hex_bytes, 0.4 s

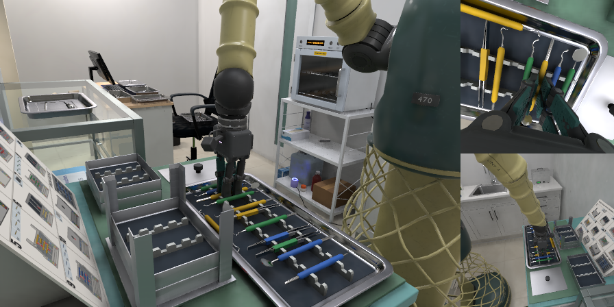R 9 334 661, -1 100 0, -52 0 85, 9. Camera 375, 1 35 94, 100 -3 0

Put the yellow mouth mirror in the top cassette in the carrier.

80D7FC6428007FA8C9F20
